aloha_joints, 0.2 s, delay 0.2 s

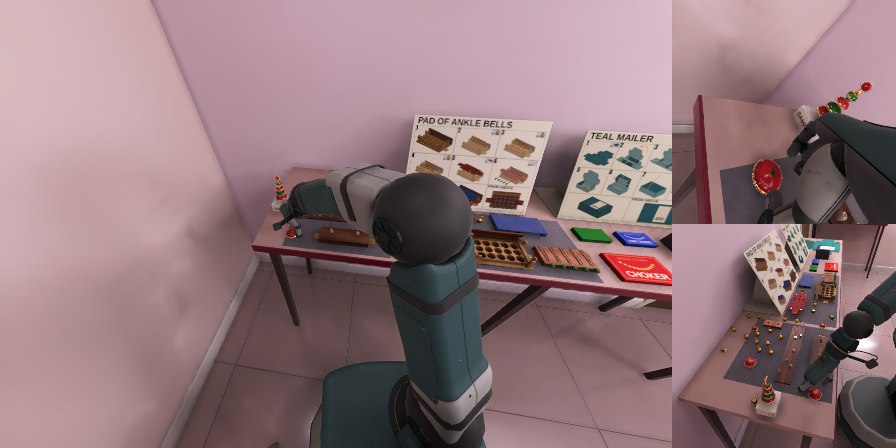R joints -32 21 105 17 0, 540 323 23, 0 0 -100, 84 54 0, 30, tips 16 16 107, 16 78 108, 6 44 74. Torso joints 476. Base. Camera 21 173 579, 70 0 -72, 0 -100 0
[-0.566, 0.370, 1.836, 0.293, -0.004, 0.31, 0.016, 0.016, 0.107, 0.016, 0.078, 0.108, 0.006, 0.044, 0.074, 0.476, 0.000, 0.000, 0.000]

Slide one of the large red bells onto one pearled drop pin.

[-0.567, 0.376, 1.846, 0.274, -0.002, 0.31, 0.015, 0.015, 0.107, 0.016, 0.079, 0.107, 0.006, 0.044, 0.073, 0.476, 0.000, 0.000, 0.000]
